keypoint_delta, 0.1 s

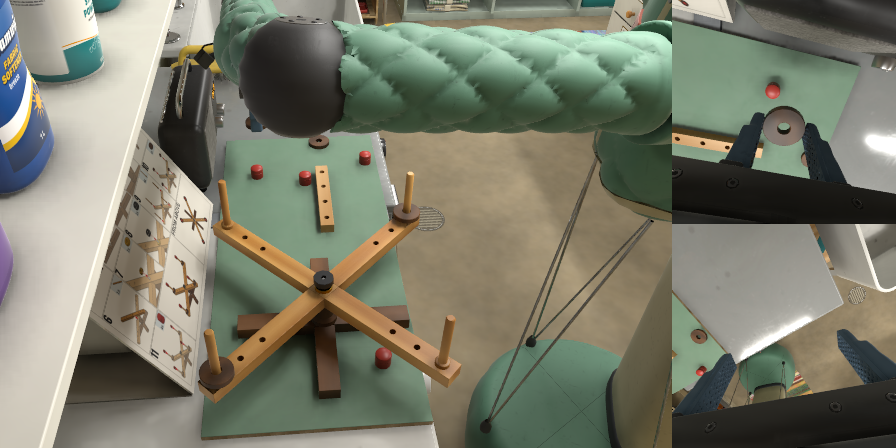R -4 499 1391, 0 100 0, 24 0 97, 110. L -145 638 1036, 0 100 0, -7 0 100, 43. Camera 769, 0 66 75, 100 -1 0

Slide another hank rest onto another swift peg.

R500500500500501501500500501 L494475451502501493501500504
